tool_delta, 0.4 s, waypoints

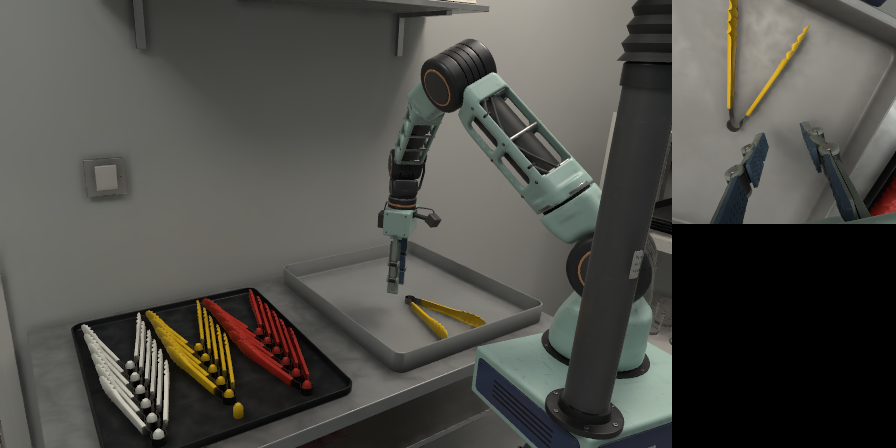R 158 510 1149, -1 100 -1, -35 -1 -94, 50. Base. Camera 614, 1 31 95, 100 -3 0

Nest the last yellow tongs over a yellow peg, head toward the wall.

R515436506501499551500 B500500500
